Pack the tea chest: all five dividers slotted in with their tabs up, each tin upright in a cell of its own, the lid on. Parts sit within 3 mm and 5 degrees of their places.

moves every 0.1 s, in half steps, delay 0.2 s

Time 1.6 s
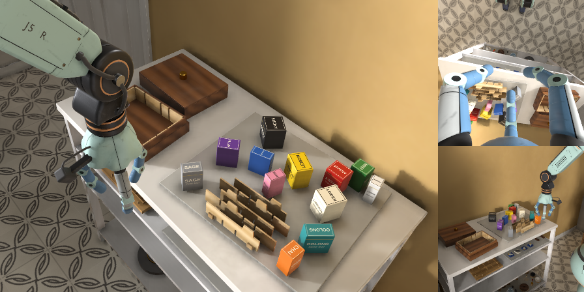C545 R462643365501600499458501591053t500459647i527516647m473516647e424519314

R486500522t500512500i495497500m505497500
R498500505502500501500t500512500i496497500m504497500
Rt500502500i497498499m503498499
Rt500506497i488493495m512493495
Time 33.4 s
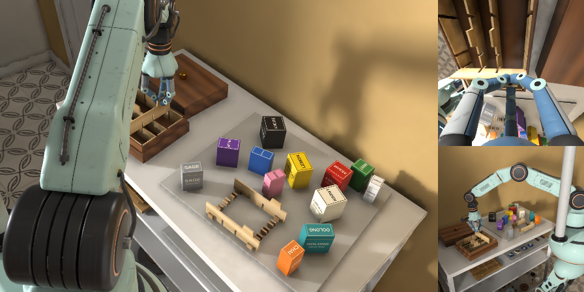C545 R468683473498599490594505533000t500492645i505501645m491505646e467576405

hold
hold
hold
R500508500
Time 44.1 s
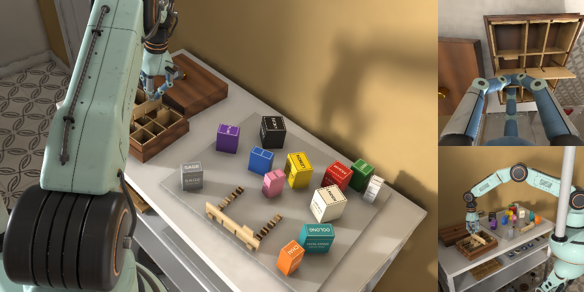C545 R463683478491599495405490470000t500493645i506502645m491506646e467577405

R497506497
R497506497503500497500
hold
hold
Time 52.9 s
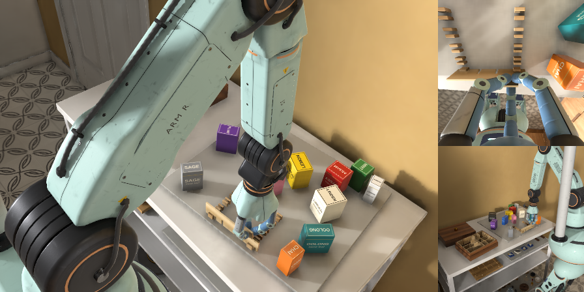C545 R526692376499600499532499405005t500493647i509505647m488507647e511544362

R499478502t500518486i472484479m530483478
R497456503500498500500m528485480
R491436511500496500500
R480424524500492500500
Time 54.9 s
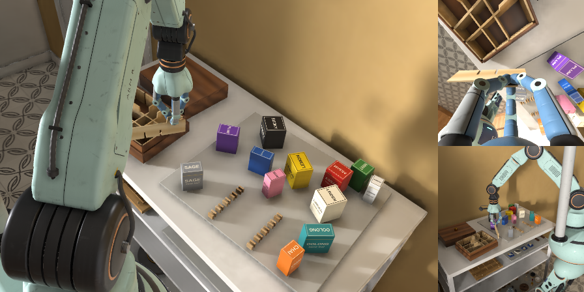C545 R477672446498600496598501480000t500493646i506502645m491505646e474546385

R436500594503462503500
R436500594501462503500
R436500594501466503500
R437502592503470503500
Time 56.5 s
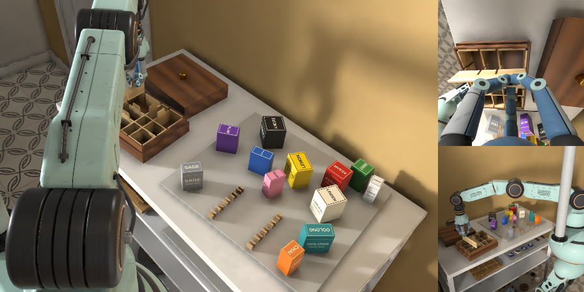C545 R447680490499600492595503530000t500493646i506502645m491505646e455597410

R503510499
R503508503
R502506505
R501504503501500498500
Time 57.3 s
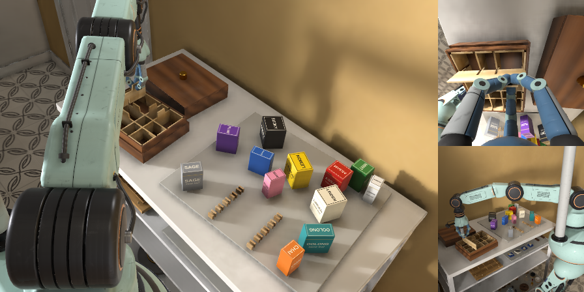C545 R448683490501600493596501529000t500493646i506502645m491505646e455601410

R497506497
R499504497501500498500
hold
Rm526485480
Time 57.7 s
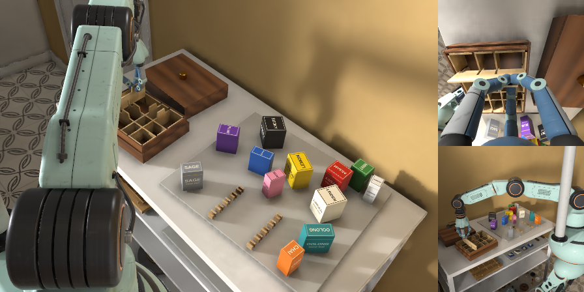C545 R447684490503600496596499529000t500493646i506502645m491505646e454595410

hold
hold
R500506500
R498514499502498501500
R498516499
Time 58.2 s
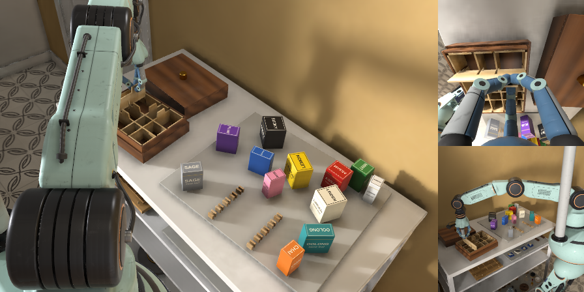C545 R447684490503600496596498529000t500493646i506502645m491505646e454595410

R500514500500500500500
R500512500
R500510500
R500512500
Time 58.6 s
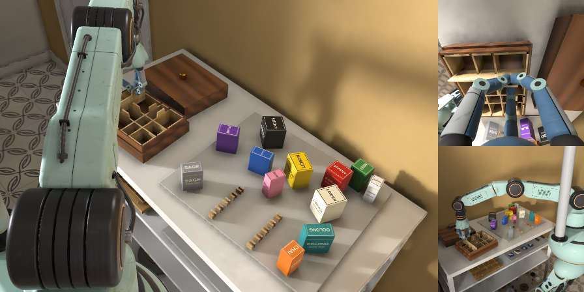C545 R447687490503600496595498530000t500493646i506502645m491505646e454596410

R500516500
R500516500
R500516500
R500514500
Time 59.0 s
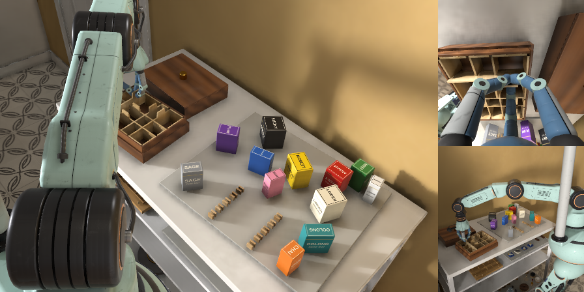C545 R447690490503600496595498530000t500493646i506502645m491505646e454599410

R500512500
hold
Ri475487481
hold
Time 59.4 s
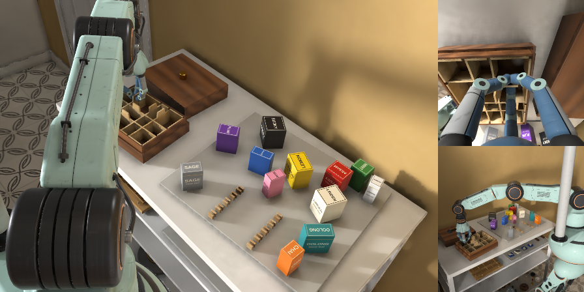C545 R447693490503600496595498530000t500493646i506502645m491505646e454601410

hold
Rt500510494i486493491m514492491
Rt500501500i499500500m501500500
Rt500498500i502501500m498501500
Rt500496500i503502500m497502500
Rt500492499i507505499m494503499
R500500500t500493500i507505500m494503499
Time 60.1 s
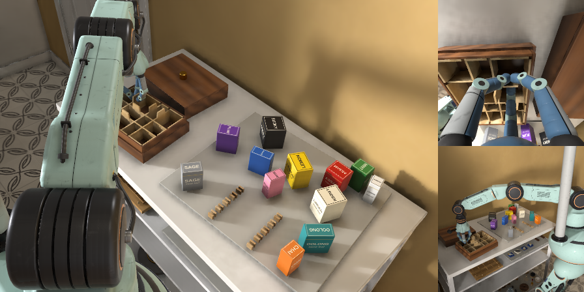C545 R447693490503600496595498530004t500491647i507503646m489507647e454601410

Rm497502500
Ri503503501
Rt500499500m501500500
Ri501501501m501499500
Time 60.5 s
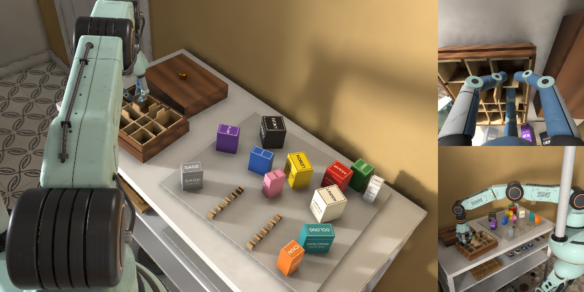C545 R447693490503600496595498530018t500484646i514508646m484509646e454601410

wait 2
R500472500
R502444495t500493500i505503500m495503500
R518432475500498500500t500483500i514508500m486508500
R536438453500496500500
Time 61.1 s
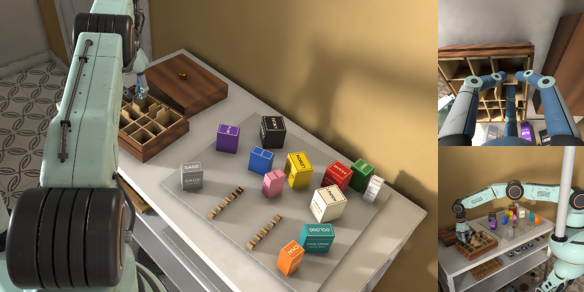C545 R447689490503600496595498530019t500483646i515509647m485509646e454599410

R555458430500496500500
R567484414499494502500
R573496405499492502500
R575500404498492499500
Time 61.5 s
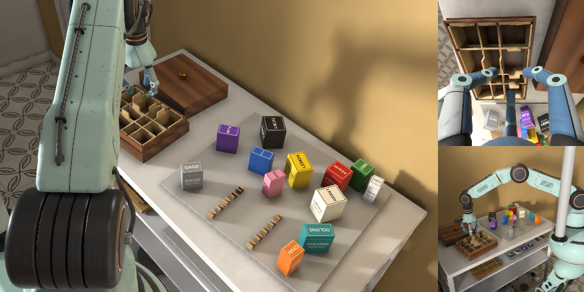C545 R456678478503600497594498533050t500467646i528516647m472516646e459575405

R575500404498492499500
R575502404497492501500
R574502404497490501500
R573500405500490500500
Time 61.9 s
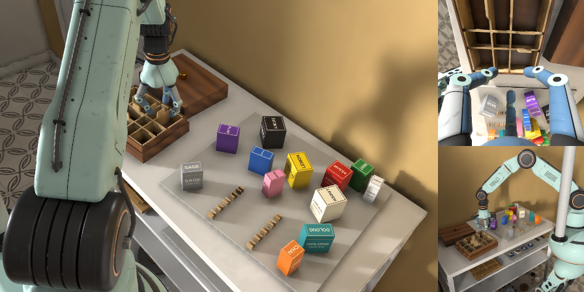C545 R473678457503600498592498539051t500466646i529517647m471517646e468557395

R575500406500490500500
R575502406498490499500
R572502407498490499500
R573500405499490502500
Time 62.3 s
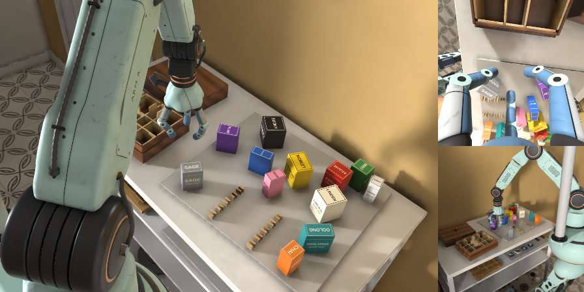C545 R489678437502600499589499546051t500466646i529517647m471517646e478547385

R575500406499490502500
R575500406498490499500
R572500407498490499500
R573500405500490500500
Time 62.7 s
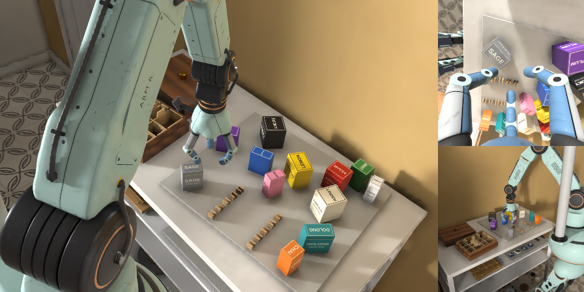C545 R505678416501600499585500552051t500466646i529517647m471517646e488540376

R574500408500492500500
R574502408498492499500
R574500408498492499500
R574500408500492500500
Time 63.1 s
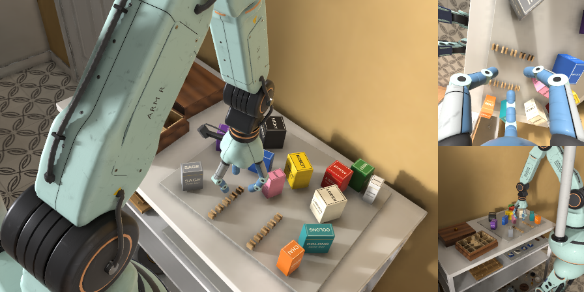C545 R521678396500600500581500558051t500466646i529517647m471517646e497537365

R574500408500492500500
R570500411498492499500
R562502420498494499500
R554506434498496499500
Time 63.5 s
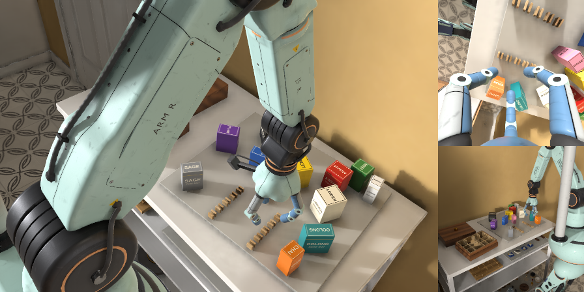C545 R536678378500600501578500563051t500466646i529517647m471517646e507536354

R541514453
R526518470499498497500
R513512486
hold
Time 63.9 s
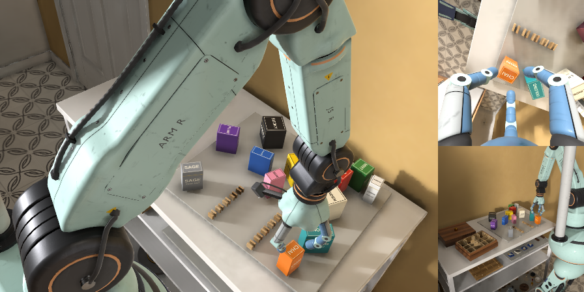C545 R548680363499600500576500565051t500466646i529517647m471517646e514537347

hold
hold
R500514500
R498528499499502502500
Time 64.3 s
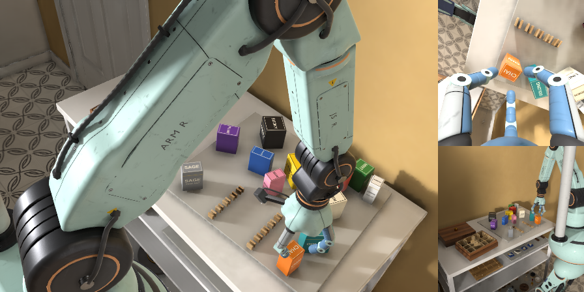C545 R549681361500600500575500566051t500466646i529517647m471517646e516538346

R497528501
R499522502t500504500i495497500m504498500
R500514500
R500508500t500504500m504498500
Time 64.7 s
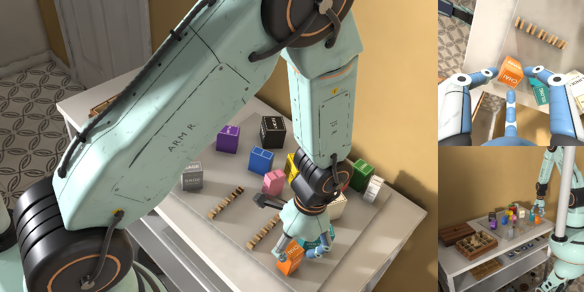C545 R548686362499600500576501565051t500466646i529517647m471517646e519541348

Rt500504500i495497500m504498500
Rt500504500i495497500m504498500
Rt500504500i495497500m504498500
Rt500501500i497498499m502499499
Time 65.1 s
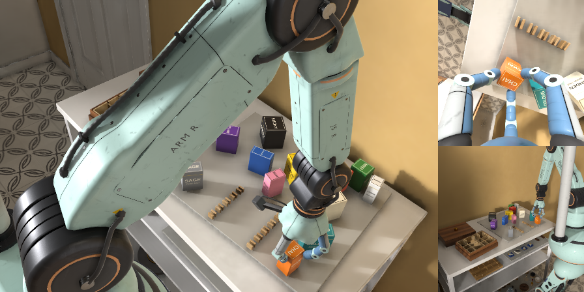C545 R548688362500600500576501565040t500472646i524513647m475514646e520543349

Rt500506498i491495496m509495497
Rt500511496i485492492m515491493
R500496500t500513495i483491491m517491492
R500476500i484492492
R497454501t500511496
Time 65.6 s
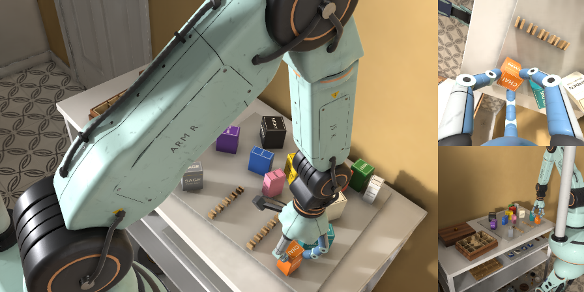C545 R548687362500600500576500565036t500473646i522512646m477513646e520543349

R490432507500506500500
R481420518500512500500
R462426542500516500500
R441442563500520500500
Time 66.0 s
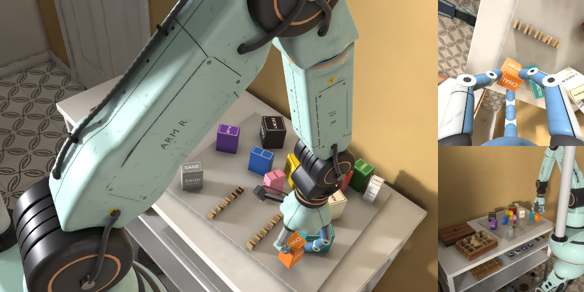C545 R548678362500600500577500564034t500474646i521512646m477512646e513536346

R428470577499522502500
R423490584501524503500
R420500587502526501500
R417502588502528501500
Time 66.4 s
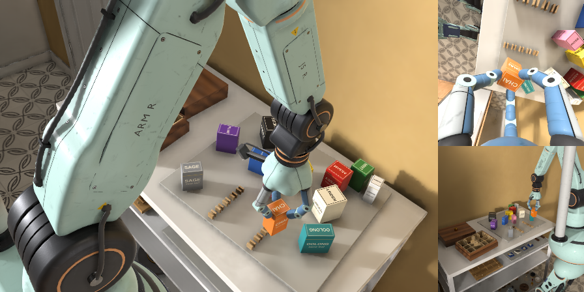C545 R536666375501600499585500552034t500474646i521512646m477512646e499528347

R417502588501530503500
R419500589501532503500
R419500589502532501500
R420502587502532501500m517494493
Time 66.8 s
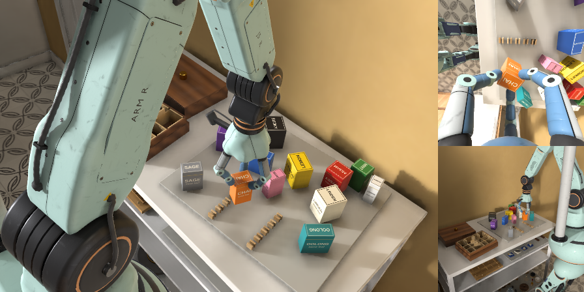C545 R519665393501600499594500533034t500474646i521512646m477512646e491528355

R420502587501532503500
R419500589501532503500
R419502589502534501500
R420502587502534501500
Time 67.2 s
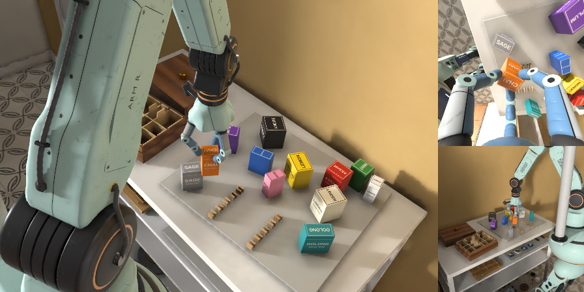C545 R501665412501600499600499510034t500475646i521512646m477513646e483531365

R420502587501532503500
R419500589501532503500
R419500589502532501500t500510496i483493493m516493493
R420500587502530501500
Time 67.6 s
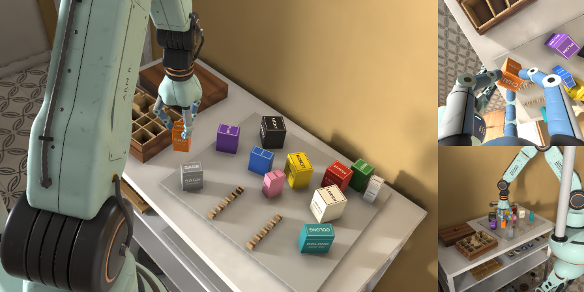C545 R483665431501600499599499484034t500475646i522511646m478513646e475536375

R420500587502530501500
R420500587502528501500
R420500585502526501500
R420500587502526501500
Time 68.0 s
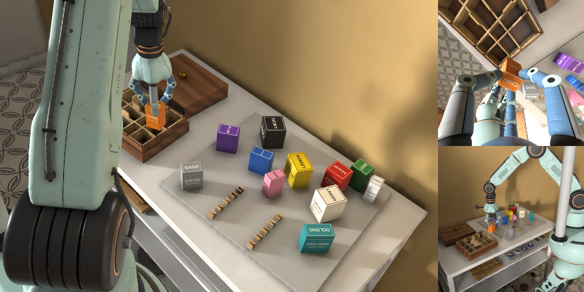C545 R465665450501600499592499461034t500475646i522512646m478513646e466544385

R420500585502524501500
R424502582502522501500
R433510571502518501500
R448520558502512501500
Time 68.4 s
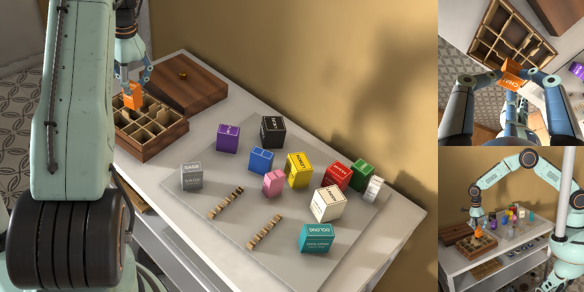C545 R448665469501600499583499444034t500475646i522512646m478513646e457557395

R465530539502506501500
R483532519i483494493
R495520506502502501500
R499506502
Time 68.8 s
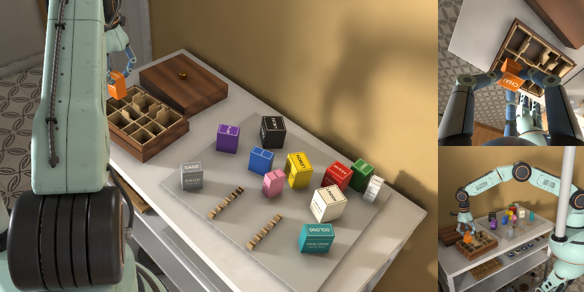C545 R436669482501600499577499436034t500475646i522512646m478513646e450572403

hold
R500500500
hold
R499502502500498500500
R498504504498496499500
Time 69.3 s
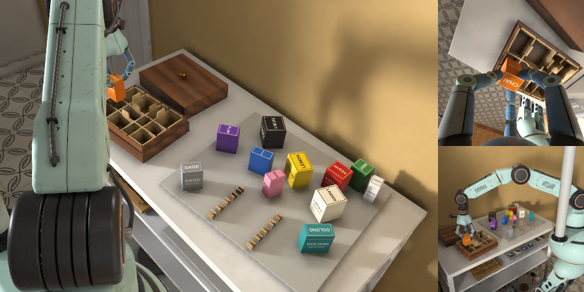C545 R435672483500600500576499435034t500475646i521512646m477513646e450575404

R498512504
R499518502i482494493m517494493
R501522498
R501524498
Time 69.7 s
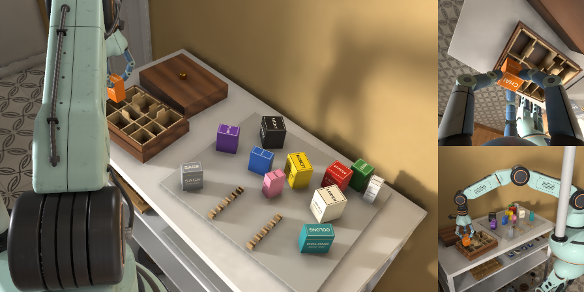C545 R435673483501600499577499437034t500475646i521512646m477513646e449577404

R500526500
R499528502
R500532500
R500534500
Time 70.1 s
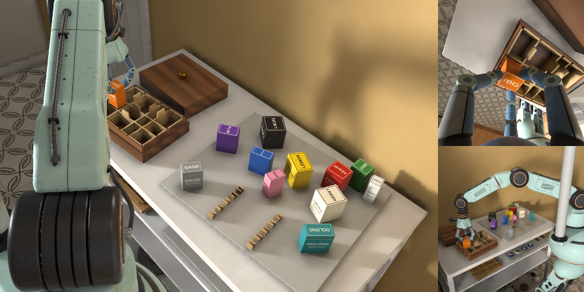C545 R435679483501600499577499437034t500475645i522513647m478513646e449579405

R502530501
R500526500
R500518500
R500510500
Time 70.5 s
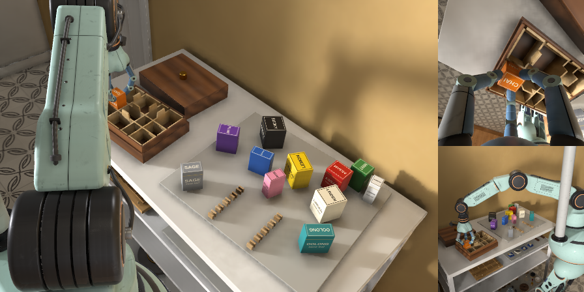C545 R435686483501600499577499437034t500476645i522513647m478513646e449584407

R500504500
hold
hold
Rt500504498i490497496m509497497
Rt500499500i499500500m501500500
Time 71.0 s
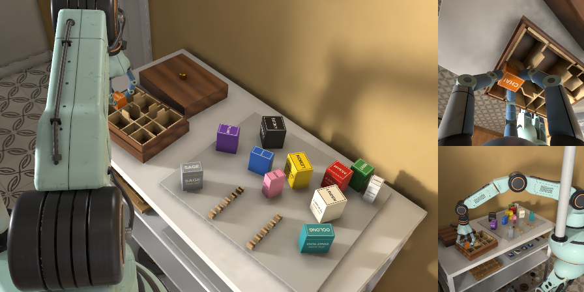C545 R435688483501600499577499437034t500476645i522513647m478513646e449586407

Rt500498500i502501500m498501500
Rt500496500i504502500m497502500
hold
Rt500498500
Rt500499500i503502500
Rt500498501i502501500m499500500
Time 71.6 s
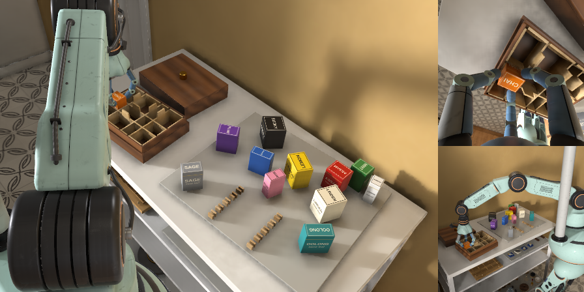C545 R435688483501600499577499437043t500471645i526515647m474515646e449586407

hold
Rt500498501m499500500
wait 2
R503474499500498500500t500494500i505503500m495503500
R513450495500496500500
R542448484500490500500
R573464474500482500500
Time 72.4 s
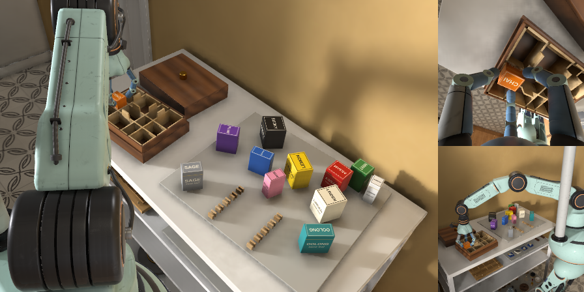C545 R435686483501600499578499437048t500468647i528516647m472516646e449584407

R594480465500476500500
R607492462500470500500
R607500460498468499500
R610502459498466499500
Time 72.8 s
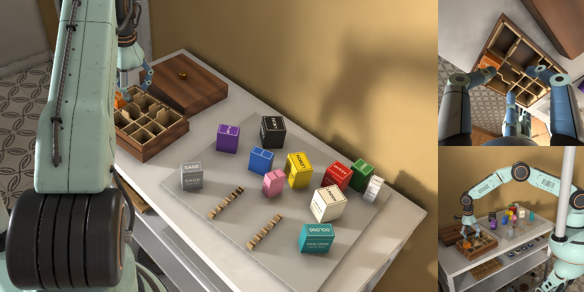C545 R450678478501600499585499447058t500463647i532519647m468518646e457571403

R610500459500464500500
R610498459501462498500
R610500459499460497500
R609500461498458499500
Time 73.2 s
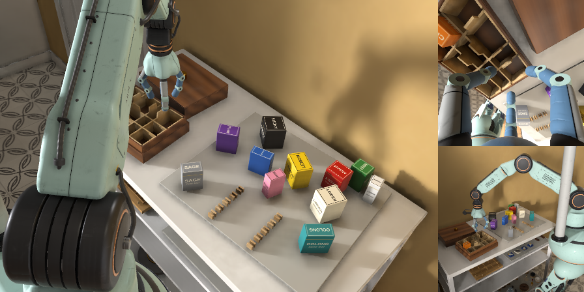C545 R473678469500600500596500471058t500463647i532519647m468518646e470563399

R609500461498458499500
R608500459498456499500
R608500459500456500500
R610500459500456500500
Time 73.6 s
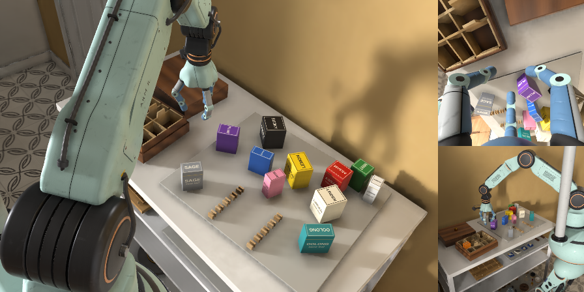C545 R498678460501600500600499502058t500463647i532519647m468518646e483560394

R609500461499456497500
R609500461499456497500
R607500460500456500500
R608500459500456500500
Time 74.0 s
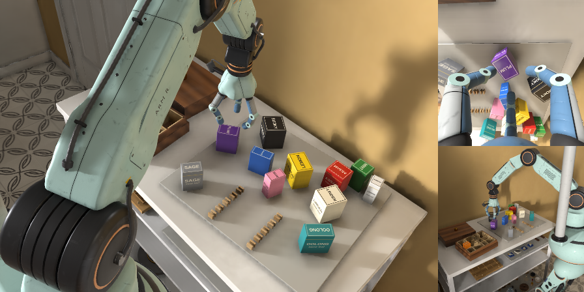C545 R522678452501600500594500535058t500463647i532519647m468518646e495559389

R607500460499456497500
R608500463499458497500
R609500461500460500500
R608500459500462500500
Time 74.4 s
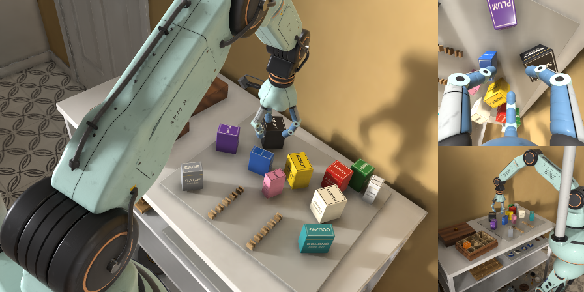C545 R546678443500600500577500564058t500463647i532519647m468518646e507562384

R607500460501462498500
R607502460499464497500
R609500461498468499500
R604500463500470500500
